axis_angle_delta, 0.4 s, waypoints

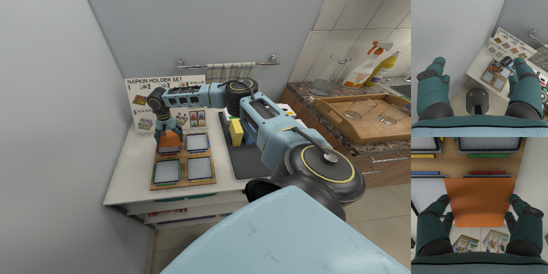R 563 -216 84, -2 0 -100, 57 82 -1, 97, tips 19 -57 132, 19 56 132, -19 56 132, -19 -57 132. L 446 30 709, 64 -7 -77, -4 -100 6, 112, tips 19 66 131, 19 -66 131, -19 -66 131, -19 66 131. Base. Head -41 49. Camera 113 -53 600, 49 -44 -75, -66 -75 0

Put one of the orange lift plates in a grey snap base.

right position: 1.8 0.8 -2.6; rotation: -0.35 -0.92 -0.17 1.2; gripper: 8.3; thumb: 0.0 1.0 0.2; index: 0.0 -1.6 0.2; middle: 0.0 -1.5 0.2; ring: 0.0 1.6 0.2
left position: -0.1 0.0 0.0; rotation: -0.42 0.37 -0.83 0.5
base: 0.0 0.0 0.0
